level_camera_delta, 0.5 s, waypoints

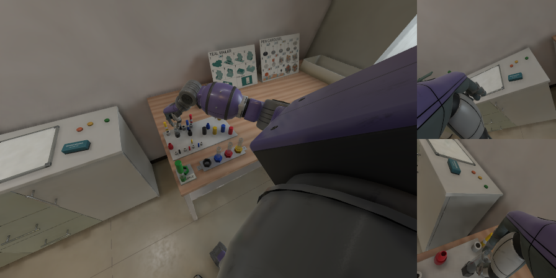R -160 466 477, -1 100 0, -87 -1 49, 7, tips 15 30 124, 15 61 125, 6 44 68, -10 40 60. L -468 133 18, 0 100 0, 71 0 -71, 96, tips 15 12 123, 21 -106 124, 4 -106 125, -13 -107 122. Base. Head -45 50. Camera 578, 0 77 64, 100 0 0

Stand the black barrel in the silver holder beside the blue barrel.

R587481419501522500493t501514496i502487496m500500495r500502496 L500500500 B500500500
